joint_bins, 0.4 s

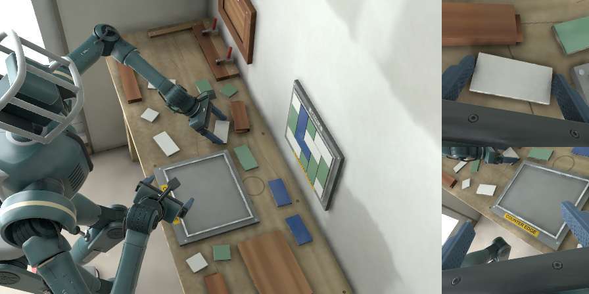R joints 48 57 -21 135 -84 74 15, 375 -125 275, 33 73 -60, 82 -54 -20, 110. L joints 68 63 -91 104 -142 37 52, 562 279 19, 69 -16 -71, -23 -97 -1, 98. Torso joints 266. Base. Camera 381 -977 1562, 9 60 -79, 99 -12 2

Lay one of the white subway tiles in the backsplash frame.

128 128 128 128 128 128 128 255 141 121 133 146 126 164 150 206 128 128 128 128
